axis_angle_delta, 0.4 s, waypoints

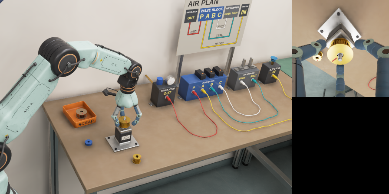R 539 139 994, 1 0 -100, 96 28 1, 62, tips 0 -39 147, 34 20 146, -34 20 147. Base. Camera -137 -1049 2031, 45 70 -55, 87 -48 11

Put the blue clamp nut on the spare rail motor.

position: -1.0 0.2 4.1; rotation: 0.04 0.00 1.00 10.4; gripper: 5.1; thumb: 0.0 0.6 0.0; index: -0.3 -0.2 0.1; middle: 0.5 -0.3 0.0
base: 0.0 0.0 0.0
